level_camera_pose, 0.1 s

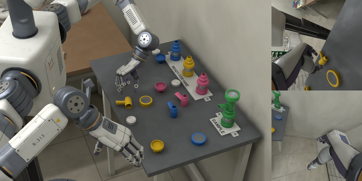R -58 867 731, 0 100 0, 99 0 -14, 96, tips 15 -12 123, 21 106 124, 4 106 125, -13 107 122, -28 104 102. L -44 1121 1285, 10 90 -42, 99 -5 14, 26, tips 15 -18 125, 15 -75 125, 6 -43 74, -10 -40 66, -21 -39 60. Base. Camera 1186, -1 66 75, 100 1 0
R486717433500600500599500486096t500500500i500500500m500500500r500500500l500500500 L489780571510590458599495514026t500500500i500500500m500500500r500500500l500500500 B500500500

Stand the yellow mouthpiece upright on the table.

R485717433 L488783572509590458599495511026r500501500
